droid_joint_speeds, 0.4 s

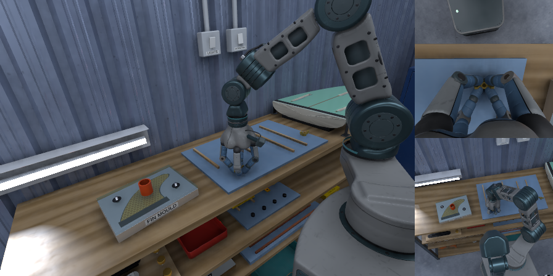R joints 59 -85 16 120 0 45 -10, 445 1 28, 0 0 -100, 81 58 0, 13, tips 0 -15 157, 16 0 157, 0 17 157, -16 0 157. Torso joints 533. Base. Camera 27 457 445, 70 -56 -43, -66 -75 -10

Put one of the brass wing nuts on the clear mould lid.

[-0.07, 0.03, -0.23, -0.11, 0.01, 0.33, 0.01, 1.00, 0.000, 0.000, 0.000, 0.000, 0.000, 0.000, 0.000, 0.000, 0.000, 0.000, 0.000, 0.000, 0.000, 0.000, 0.000, 0.000]
